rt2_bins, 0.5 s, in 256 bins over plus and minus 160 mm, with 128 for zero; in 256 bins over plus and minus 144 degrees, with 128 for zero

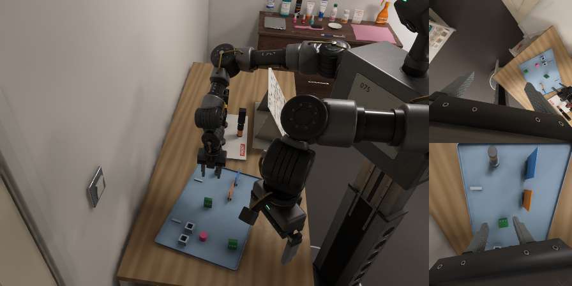R 448 -373 925, -1 0 -100, -82 57 1, 52. L 608 177 1338, 0 0 -100, 0 -100 0, 110. Base. Camera 929 482 1952, -37 -65 -66, -89 46 5

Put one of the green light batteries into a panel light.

0 147 155 83 128 128 128 134 128 128 128 128 128 128 0 128 128 128
